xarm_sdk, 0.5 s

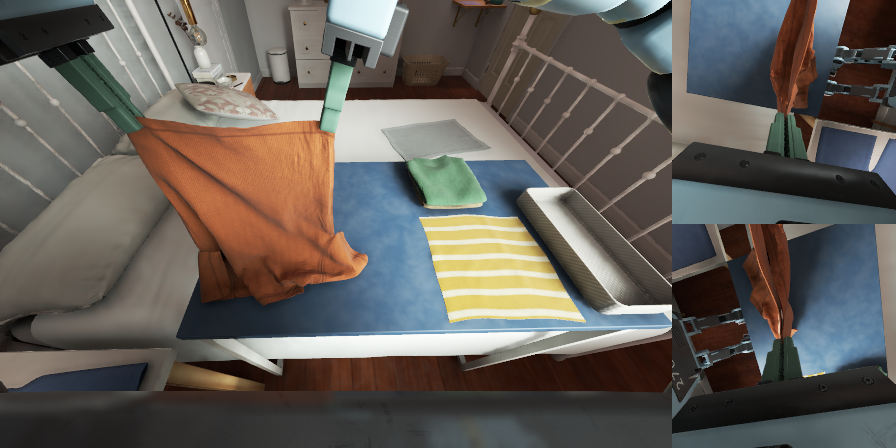R 483 8 1098, -4 25 -97, 100 0 -4, 3. L 482 252 1098, -4 -25 -97, -100 -1 4, 3. Base. Head 0 52. Camera 211 0 1232, 62 0 -78, 0 -100 0
right.set_servo_cartesian([483.1, 8.0, 1098.1, -177.8, -14.3, 89.5])
right.set_gripper_position(21)
left.set_servo_cartesian([481.7, 251.6, 1098.2, 177.6, -14.2, -89.0])
left.set_gripper_position(22)
base.move(0.0, 0.0, 0.0)
head.move(0.0, 51.5)

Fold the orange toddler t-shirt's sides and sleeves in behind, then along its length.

right.set_servo_cartesian([448.5, 8.2, 1097.6, -177.6, -14.2, 89.5])
right.set_gripper_position(26)
left.set_servo_cartesian([447.9, 251.5, 1097.7, 177.4, -14.2, -89.0])
left.set_gripper_position(27)
base.move(33.9, 0.0, 0.1)
